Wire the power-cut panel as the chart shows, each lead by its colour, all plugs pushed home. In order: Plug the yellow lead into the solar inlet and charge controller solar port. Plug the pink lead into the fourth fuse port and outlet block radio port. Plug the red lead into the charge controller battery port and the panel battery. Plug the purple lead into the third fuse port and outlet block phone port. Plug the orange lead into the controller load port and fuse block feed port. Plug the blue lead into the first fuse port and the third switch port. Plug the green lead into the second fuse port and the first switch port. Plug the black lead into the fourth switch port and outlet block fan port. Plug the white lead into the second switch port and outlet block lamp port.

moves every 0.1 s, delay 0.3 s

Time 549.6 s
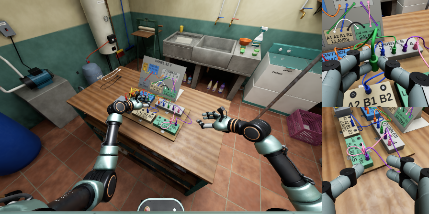C548 R554626339448557563577500563032t500475646i512524647m488524647e611612230 L478634383558544569572511432005t500510645i512489646m488488647e443625265 E500548

L486515523497487500500
L478524535497480500500
L472529539497475500500
L465530532500472500500
L461527517504473501500
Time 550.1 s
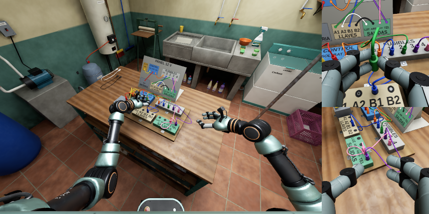C548 R554626339448557563577500563032t500475646i512524647m488524647e611612230 L474639390549546574580509441005t500510645i512489646m488488647e443624267 E500548

L469517496505482501500
L480505482503492501500
L489500484
L495499494
hold
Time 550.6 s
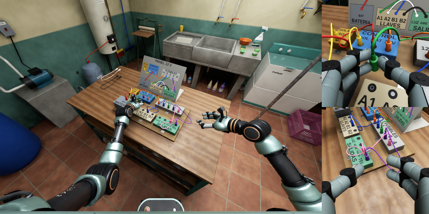C548 R554626339448557563577500563032t500475646i512524647m488524647e611612229 L457652398516544589597510477005t500510645i512489646m488488647e444624267 E500548

hold
hold
hold
hold
L498499498
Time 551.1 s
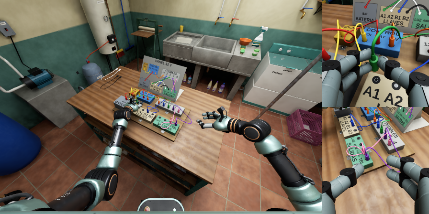C548 R554626339448557563577500563032t500475646i512524647m488524647e611612229 L456652397516544589597510478005t500510645i512489646m488488647e444625266 E500548

hold
L499499499
hold
hold
L500504499
L500511500
